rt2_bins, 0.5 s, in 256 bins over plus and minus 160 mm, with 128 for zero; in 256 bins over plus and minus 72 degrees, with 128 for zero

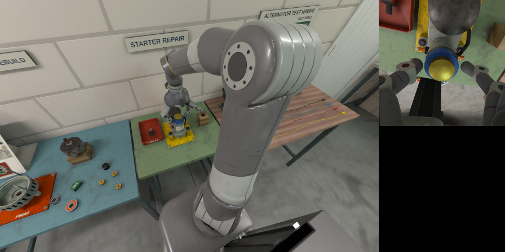R 500 -61 178, 0 0 -100, 5 -100 0, 65, tips 0 -45 175, 30 121 160, 0 43 178, -30 125 157. Camera 9 121 722, 58 -29 -76, -45 -89 0

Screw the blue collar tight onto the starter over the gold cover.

0 128 128 128 128 128 227 145 128 128 128 128 128 128 128 128 128 128 128 128
